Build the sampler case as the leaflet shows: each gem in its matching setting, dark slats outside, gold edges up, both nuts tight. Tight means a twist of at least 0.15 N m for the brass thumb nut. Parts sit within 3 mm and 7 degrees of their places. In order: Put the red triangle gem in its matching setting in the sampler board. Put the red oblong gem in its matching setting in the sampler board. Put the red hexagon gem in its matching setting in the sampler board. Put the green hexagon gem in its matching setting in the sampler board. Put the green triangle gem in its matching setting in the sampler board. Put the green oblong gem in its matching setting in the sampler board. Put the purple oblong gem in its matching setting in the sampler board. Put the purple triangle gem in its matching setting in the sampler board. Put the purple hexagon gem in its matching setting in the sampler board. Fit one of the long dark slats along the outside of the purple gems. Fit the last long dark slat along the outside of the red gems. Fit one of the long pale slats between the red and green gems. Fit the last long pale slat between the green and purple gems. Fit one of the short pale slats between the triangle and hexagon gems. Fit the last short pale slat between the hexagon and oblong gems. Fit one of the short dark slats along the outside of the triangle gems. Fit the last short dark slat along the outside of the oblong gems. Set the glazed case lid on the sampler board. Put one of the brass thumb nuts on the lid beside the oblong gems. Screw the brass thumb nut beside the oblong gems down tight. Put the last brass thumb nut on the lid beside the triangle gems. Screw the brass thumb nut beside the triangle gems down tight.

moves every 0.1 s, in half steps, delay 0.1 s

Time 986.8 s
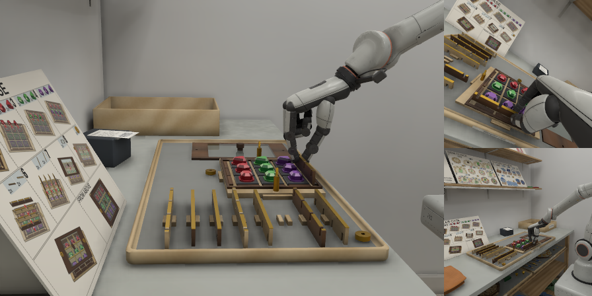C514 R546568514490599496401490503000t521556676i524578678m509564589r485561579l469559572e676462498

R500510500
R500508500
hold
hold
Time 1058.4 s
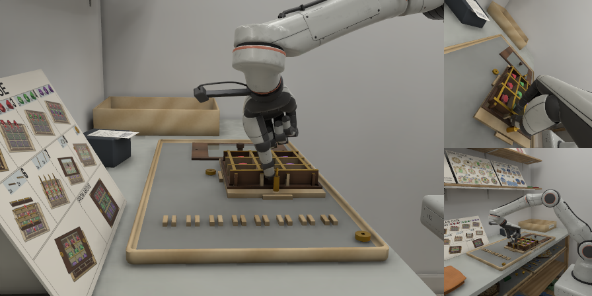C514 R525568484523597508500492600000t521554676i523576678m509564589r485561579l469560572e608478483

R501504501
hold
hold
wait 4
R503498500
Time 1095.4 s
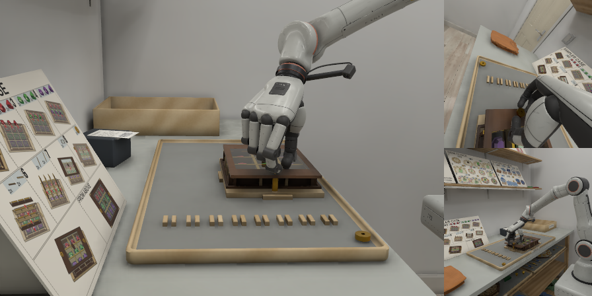C514 R529568477499600498452498412012t524543655i525591656m509561606r486557594l470555585e637463504

hold
hold
hold
hold
R503498506
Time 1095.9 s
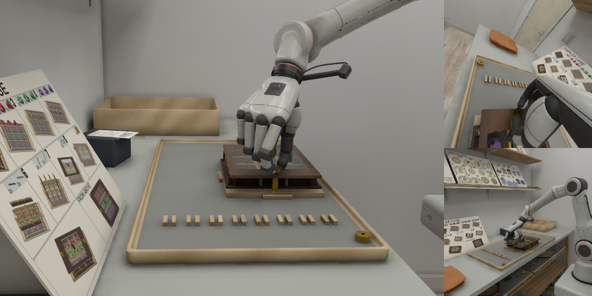C514 R528568477499600498452498412012t524543655i525591656m509561606r486557594l470555585e635463504

R501498510
R490498524
R477498531i500499500
R472500503
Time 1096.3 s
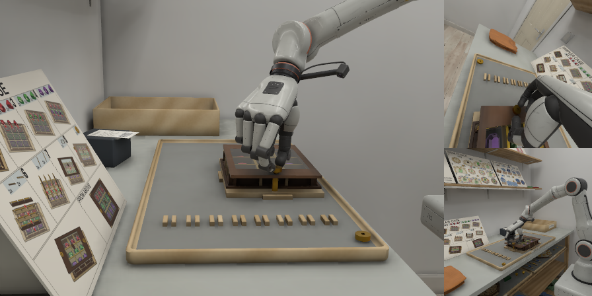C514 R526568480499600498452498412013t524543655i524593657m509561606r486557594l470555585e634463504

R477500472i500497500
R506498469i500499500
R535498482
R544498479
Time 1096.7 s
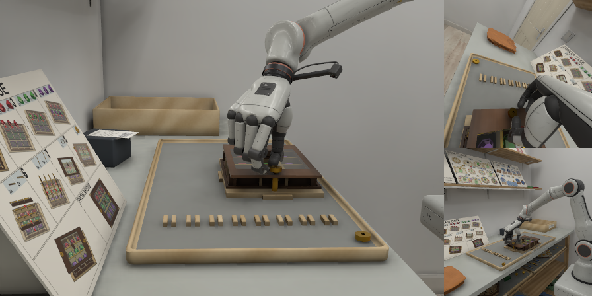C514 R524568477499600499452499412013t523542655i525590657m509561606r486557594l470555585e631464504

R538498473
R533498499
R526498531
R497498534
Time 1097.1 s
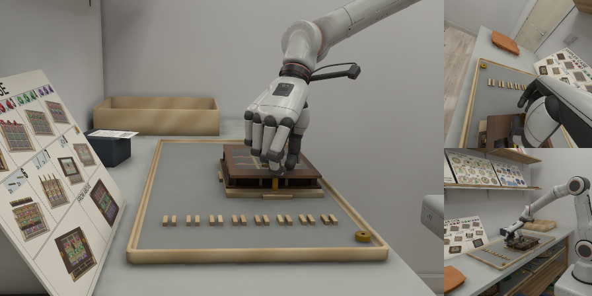C514 R532568475499600499452498412012t524543655i525590657m509561606r486557594l470555585e638462503

R469500517
R459500521
R463500531
R470500504
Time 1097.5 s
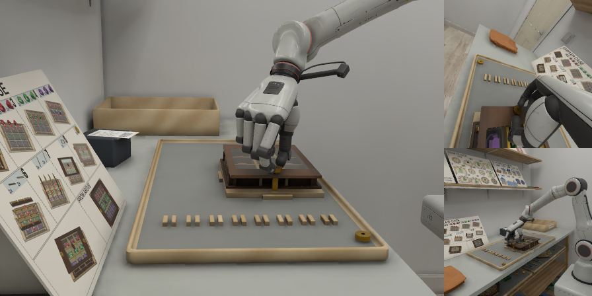C514 R526568480499600498452498412013t524543655i524593657m509561606r486557594l470555585e634463504

R477500472i500497499
R506498469i500499500
R535498484
R545496480
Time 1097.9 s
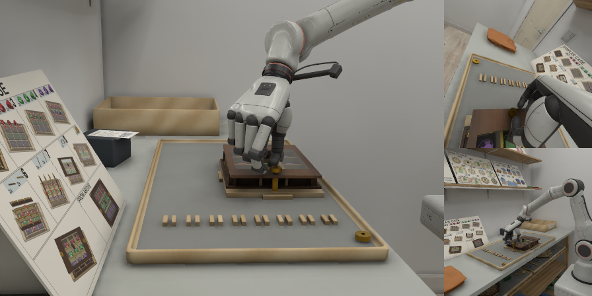C514 R525568477500600499452499412013t523542655i525590657m509561606r486557594l470555585e631464504

R537498472
R533500499
R524498532
R497498534
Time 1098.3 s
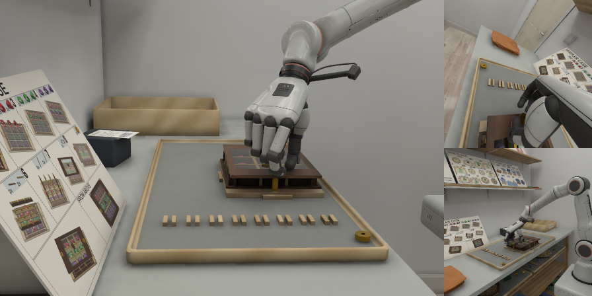C514 R532568475499600499452498412012t524543655i525590657m509561606r486557594l470555585e638462503

R469498520
R460500523
R462500533i500499499
R469500506i500498499
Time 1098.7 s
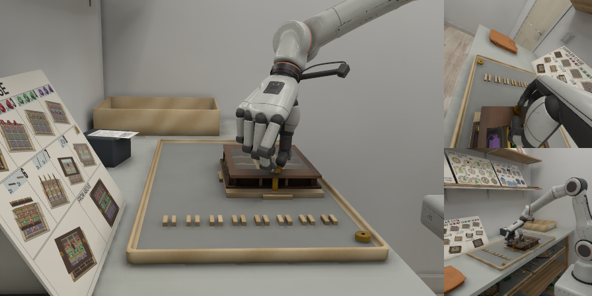C514 R527568480499600498452498412013t524543655i524593657m509561606r486557594l470555585e634463504

R477500472
R506498469
R534498483
R544498479
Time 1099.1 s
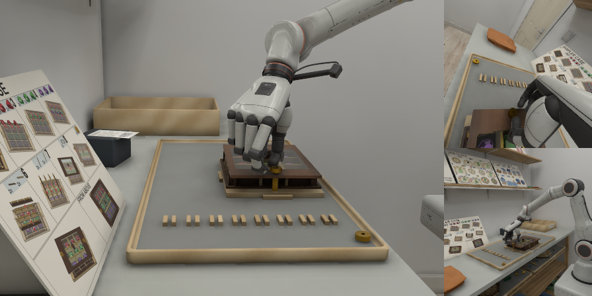C514 R524568477499600499452499412013t523542655i525591657m509561606r486557594l470555585e631464504

R538498473
R533500499
R526498531
R497498534
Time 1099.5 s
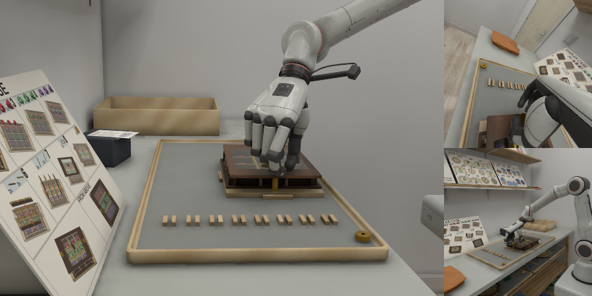C514 R532568475499600499452498412012t524543655i525591657m509561606r486557594l470555585e638462503

R468498518
R460500523
R466500531
R470500504
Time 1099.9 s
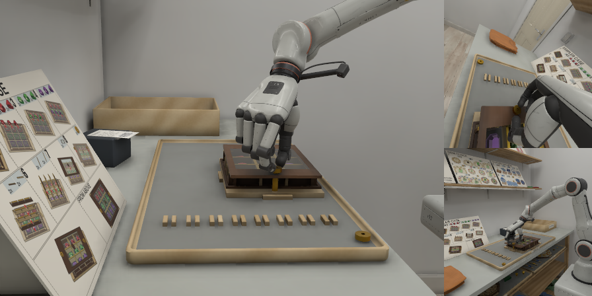C514 R526568480499600498452498412013t524543655i524592657m509561606r486557594l470555585e634463504

R477500472i500497499
R506498469i500499500
R535498484
R544496479
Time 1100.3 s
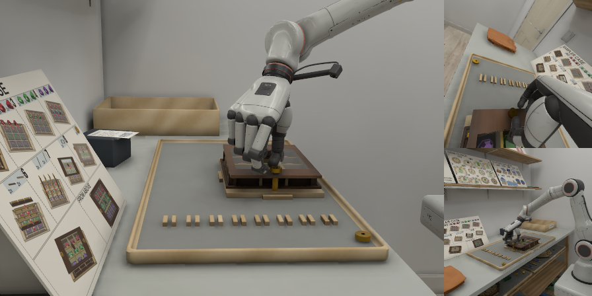C514 R524568477499600499452499412013t523541655i525590657m509561606r486557594l470555585e631464504

R538498473
R533500499
R524498532
R497498534
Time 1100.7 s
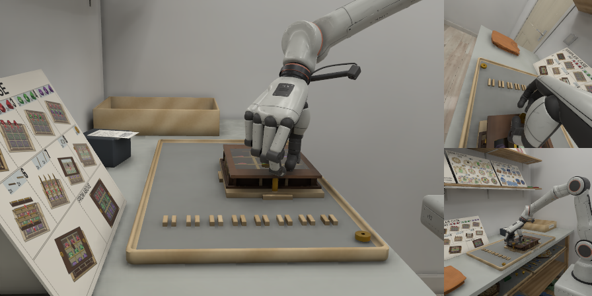C514 R532568475499600499452498412012t524543655i525591657m509561606r486557594l470555585e638462503

R468498518
R459500521
R463500531
R470500504i500498499
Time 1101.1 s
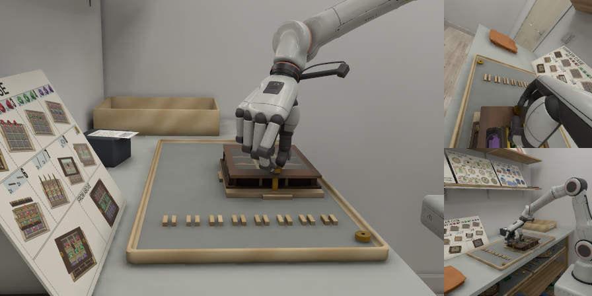C514 R526568480499600498452498412013t524543655i524592657m509561606r486557594l470555585e634463504

R476500473
R506498469
R537498483
R544498479
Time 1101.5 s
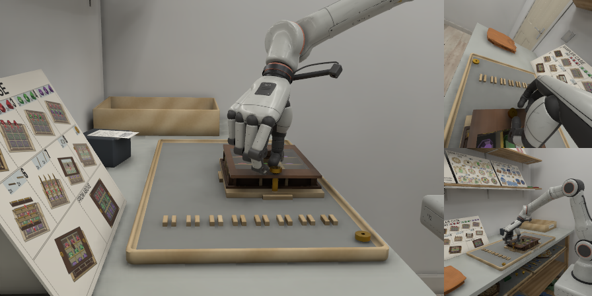C514 R524568477499600499452499412013t523541655i525590656m509561606r486557594l470555585e631464504

R538498473
R533498499
R524498532
R497498534
